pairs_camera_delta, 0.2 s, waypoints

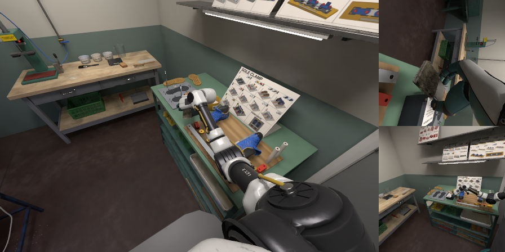R -16 -108 848, 4 6 100, -100 3 4, 44, tips 15 15 124, 24 75 126, 6 72 125, -10 43 56, -22 42 51. Base. Head -30 45. Camera 670, 0 -70 -71

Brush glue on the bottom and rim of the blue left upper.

position x=-1 y=+0 z=+1 grip=-16 thumb thumb_x=+3 thumb_y=+31 thumb_z=-7 index index_x=-2 index_y=-18 index_z=-4 middle middle_x=+0 middle_y=-13 middle_z=-4 ring ring_x=+0 ring_y=-1 ring_z=+0 little little_x=+1 little_y=+0 little_z=+0 | head pan=+0.1 tilt=+0.0
